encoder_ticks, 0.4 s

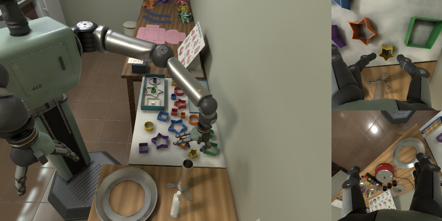R joints 146 38 -126 122 -70 36 76, 440 -206 355, 0 0 -100, 0 100 0, 126, tips 0 -75 145, 23 74 147, 0 74 147, -23 74 147. L joints 88 27 -117 46 -72 20 -46, 649 338 64, -7 -2 -100, 92 37 -8, 48, tips 0 34 145, 23 -103 129, 0 -32 147, -23 -103 129. Torso joints 770. Base. Camera 860 -241 896, -41 58 -70, 79 61 5
3705,2485,610,3438,1254,2458,2918,126,0,-75,145,23,74,147,0,74,147,-23,74,147,3053,2350,718,2571,1233,2280,1527,48,0,34,145,23,-103,129,0,-32,147,-23,-103,129,770,0,0,2048

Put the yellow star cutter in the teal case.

3705,2484,611,3438,1254,2458,2918,126,0,-75,145,23,74,147,0,74,147,-23,74,147,3044,2356,724,2576,1242,2275,1534,44,0,30,145,23,-102,129,0,-28,147,-23,-102,129,770,0,0,2048
